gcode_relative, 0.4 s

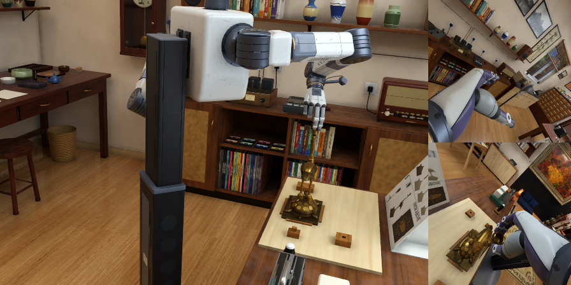R 442 -89 329, -10 -12 -99, -53 -83 15, 24, tips 15 26 124, 24 65 125, 7 66 125, -10 41 57, -21 41 52. L 265 492 533, 79 -59 -14, -60 -80 -4, 96, tips 15 12 123, 21 -106 124, 4 -106 125, -13 -107 122, -28 -104 102. Base. Camera -566 -1277 782, 42 84 -34, 90 -43 6

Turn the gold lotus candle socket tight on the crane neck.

T1 G91 G1 X-8.6 Y-8.1 Z1.7 A2.3 B-2.1 C0.0 S9.1
T1 M100 (thumb) -0.2 4.1 -1.9
T1 M100 (index) -1.0 -3.0 -1.1
T1 M100 (middle) -0.9 -2.0 -0.8
T1 M100 (ring) 0.4 1.7 -0.8
T1 M100 (little) -0.3 0.8 -0.9
